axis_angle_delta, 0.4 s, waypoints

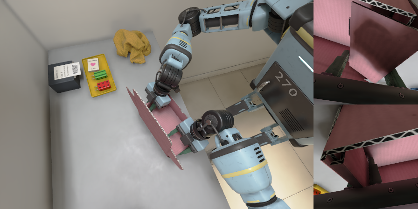R 543 -208 22, 44 12 -89, -25 97 1, 13. L 495 -15 61, 50 0 -87, -25 96 -14, 70. Base. Camera 628 44 646, -18 -38 -91, -94 34 5

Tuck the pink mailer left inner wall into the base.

right position: 0.0 0.1 -0.9; rotation: 0.20 -0.98 -0.02 0.6; gripper: 1.3
left position: -0.6 1.2 -3.0; rotation: 0.95 0.31 0.06 12.7; gripper: 6.2
base: 0.0 0.0 0.0
